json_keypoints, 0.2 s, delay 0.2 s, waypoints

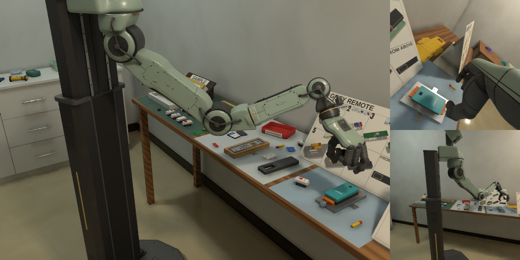R 780 231 150, 0 0 -100, 91 -42 0, 39, tips 19 16 140, 20 97 142, 8 52 90, -14 48 80. Base. Camera 950 -879 737, -51 76 -40, 83 55 -3
{"arm": {"points": [780.1, 230.9, 270.5, 753.2, 243.5, 150.5, 807.1, 218.3, 150.5], "thumb": [19.4, 16.0, 140.2], "index": [19.6, 96.7, 141.9], "middle": [8.0, 52.3, 89.5], "ring": [-13.5, 48.3, 80.1]}, "base": [0.0, 0.0, 0.000]}

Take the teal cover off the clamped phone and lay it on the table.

{"arm": {"points": [779.4, 230.3, 240.2, 752.4, 242.8, 120.1, 806.9, 217.6, 120.3], "thumb": [19.3, 15.9, 140.1], "index": [19.6, 96.9, 141.9], "middle": [8.3, 52.4, 89.9], "ring": [-13.5, 48.3, 80.4]}, "base": [0.9, 0.0, 0.000]}
